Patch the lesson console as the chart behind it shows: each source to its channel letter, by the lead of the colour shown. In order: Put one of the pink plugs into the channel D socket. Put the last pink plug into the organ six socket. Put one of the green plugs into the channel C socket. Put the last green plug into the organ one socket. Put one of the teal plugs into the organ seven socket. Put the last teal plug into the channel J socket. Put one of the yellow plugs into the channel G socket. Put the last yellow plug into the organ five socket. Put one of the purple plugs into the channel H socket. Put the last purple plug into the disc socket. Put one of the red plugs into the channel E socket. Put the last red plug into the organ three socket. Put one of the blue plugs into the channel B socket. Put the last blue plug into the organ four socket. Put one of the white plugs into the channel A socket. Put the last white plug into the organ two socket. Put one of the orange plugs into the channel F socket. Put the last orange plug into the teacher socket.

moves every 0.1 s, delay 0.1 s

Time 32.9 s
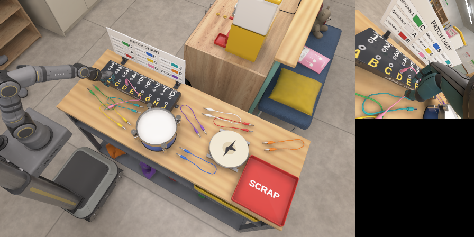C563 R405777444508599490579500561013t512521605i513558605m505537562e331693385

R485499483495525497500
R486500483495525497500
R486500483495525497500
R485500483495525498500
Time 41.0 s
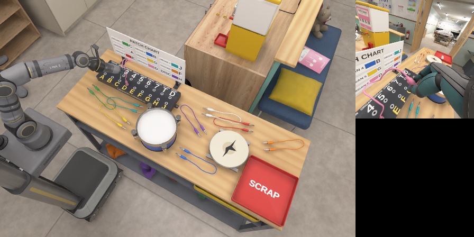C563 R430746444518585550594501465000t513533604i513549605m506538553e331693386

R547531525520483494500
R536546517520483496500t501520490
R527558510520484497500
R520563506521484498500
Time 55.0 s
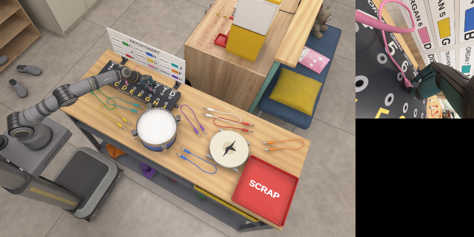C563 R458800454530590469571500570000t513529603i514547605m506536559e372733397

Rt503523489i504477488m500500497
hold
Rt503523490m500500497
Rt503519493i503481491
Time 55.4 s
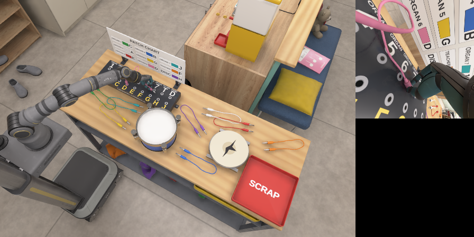C563 R458800454530590469571500570000t513530603i514547605m506537556e372733397

Rt502513496i502485494m500501499
Rt502508498i501491497
Rt501503499i501497499
Rt500501499i501500500m500499501
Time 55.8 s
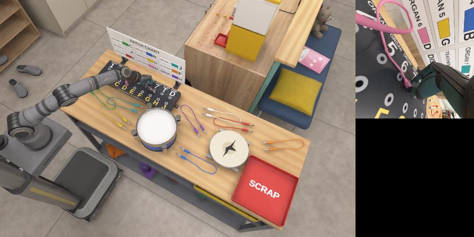C563 R458800454530590469571500570001t512529604i513548605m506537554e372733397

Rt500500499i500501500
Rt500499499i500501499
Rt500499499i500502499
Rt500495500i500506500m500500501
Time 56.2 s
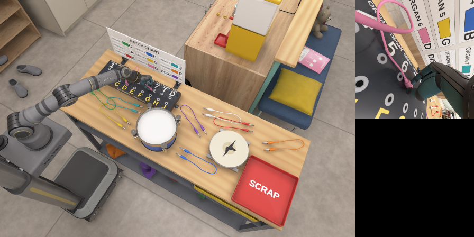C563 R458800454530590469571500570003t512527603i514550605m506536555e372733397

Rt500494501i499507500m500500504
Rm500500505
Ri499502500m499500505
R500498500t501499501m499500504
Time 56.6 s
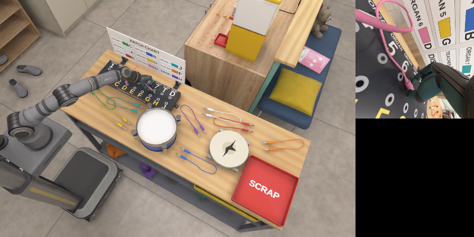C563 R458800454530590469571500570011t512522604i513556605m506536558e372733397

R501489499m500500502
R502479498
R504470495m500501501
R506468493
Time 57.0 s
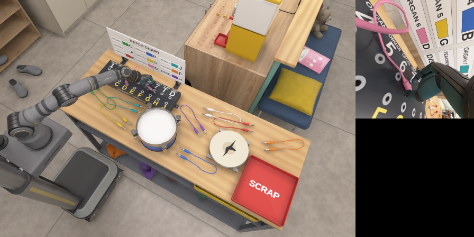C563 R458798453530590469571500570013t513521605i513557605m505536561e372732397

R506476494
hold
hold
hold
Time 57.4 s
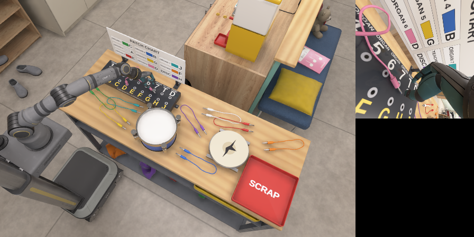C563 R460790452530590469571500570013t513521605i513557605m505537562e371729395

hold
R500494499500498500500
R500488499500496500500
R500484499500492500500
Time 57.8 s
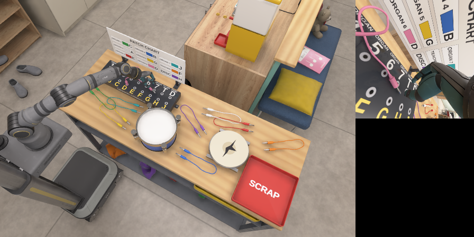C563 R460789452530590470571500571013t513521605i513557605m505537562e371729395

R501486499501489501500
R501494499501487501500
R502503498501487501500
R501511499500490500500
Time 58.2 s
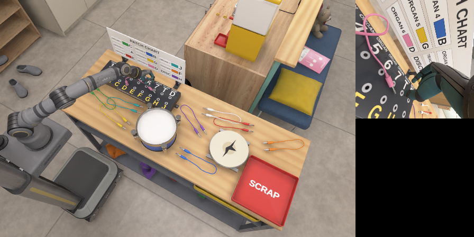C563 R461785451533591474562500579013t513521605i513557605m505537562e372728391

R500515500500494500500
R500513500e505507495
Re504505496
hold
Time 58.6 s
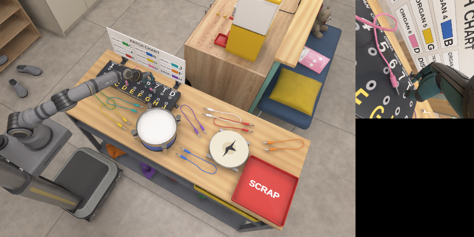C563 R461789451535591476556500583013t513521605i513557605m505537562e374729389

hold
hold
hold
R496509503
R493518505499500499500
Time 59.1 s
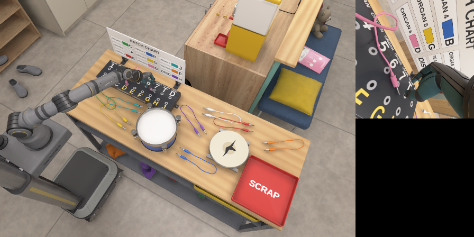C563 R461790451535591476556500583013t513521605i513557605m505537562e374730388

R491525506
R493526505499500498500
R495524504
R497519502
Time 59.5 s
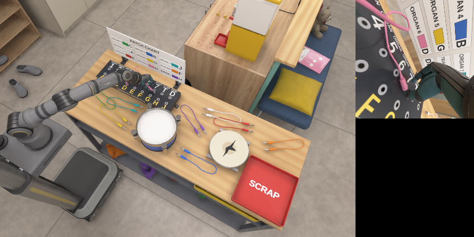C563 R458797453536590476556500583013t513521605i513557605m505537562e374730390

R499513501
hold
hold
hold
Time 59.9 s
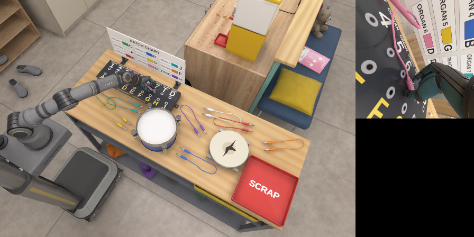C563 R458801453537590476556500583013t512521605i513557605m505537562e374732391

Rt501504500i500499501
Rt501506500i500497501
Ri500496500
Rt500506500i500493500
Rt501506500i501493500
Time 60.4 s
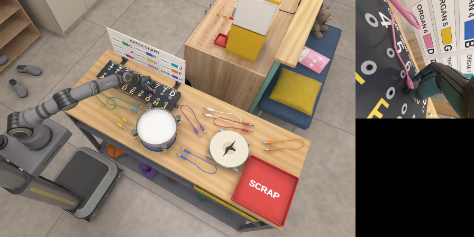C563 R458801453537590476556500583008t512525605i513555606m505537562e374732392

Rt501506500i501493500
Rt501502499
Rt501511496i502487495m500500499
Rt502521491i504478490m500500497
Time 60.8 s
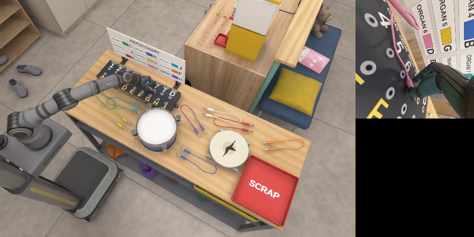C563 R458801453537590476556499583004t512528605i513552607m505537562e374732392

Rt504527487i506472485
Rm500500497
Rt504526488i505473486m500500497
hold
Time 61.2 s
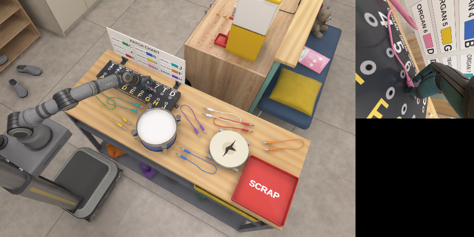C563 R458801453537590476556499583001t512530604i513550606m505537559e374732392

Rm500500497
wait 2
R500492499500500501500m500500498
R500481499501501502500
R500464500503503505500t503523490i504476489m500500498
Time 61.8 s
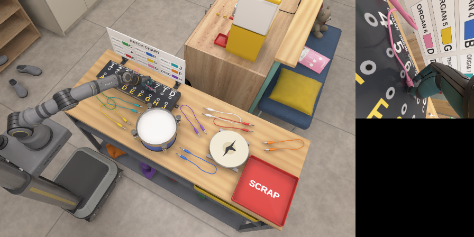C563 R458801453537590476556500583001t512530604i513550606m505537556e374732391

R499452500505505507500t502516494i503484493m500500498
R497447500508508511500t502512496i502487495
R495447498510510514500m500501499
R491456496513511516500
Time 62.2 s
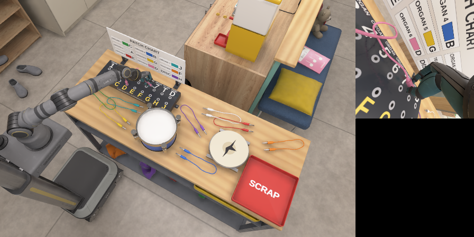C563 R458788453529593478560500580002t512529604i515550606m505537553e373728389

R487468493514512516500t503513496
R482481490515512516500
R478490488516512516500
R477496487517513515500
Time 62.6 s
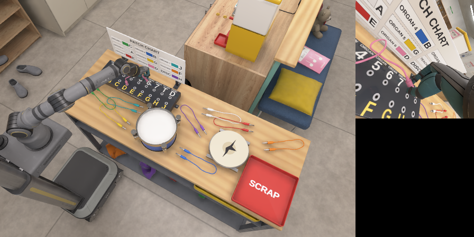C563 R453776452510599490570500571003t512529605i514550606m505538553e373725385

R478499488517513515500e495486467
R483500491517513514500t503516494i502485494
R489500495518512514500t503514496i501487496
R498500501519512513500
